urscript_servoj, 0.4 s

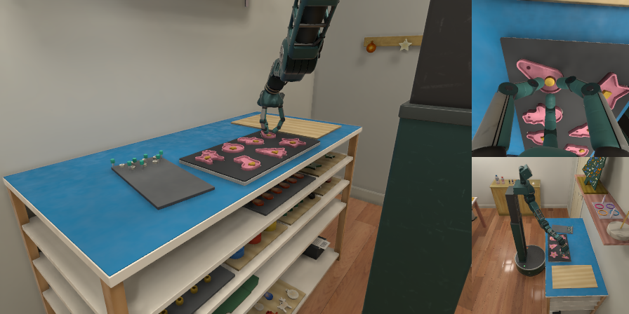R joints 49 42 45 19 -51 150, 480 -420 827, 0 0 -100, -90 44 0, 25, tips 0 -21 153, 18 10 153, -18 10 152. Torso joints 702. Base. Camera -139 509 1115, 61 -71 -34, -76 -65 -1
servoj([0.8571, 0.7360, 0.7803, 0.3302, -0.8865, 2.6192])
rq_move(212)
set_thumb([0.000, -0.021, 0.153])
set_index([0.018, 0.010, 0.153])
set_middle([-0.018, 0.010, 0.152])
set_torso([0.702])
set_base([0.000, 0.000, 0.0000])

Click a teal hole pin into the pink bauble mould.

servoj([0.8569, 0.7337, 0.7972, 0.3256, -0.9009, 2.6255])
rq_move(211)
set_index([0.018, 0.011, 0.153])
set_middle([-0.018, 0.011, 0.152])
set_base([0.000, 0.000, -0.0002])
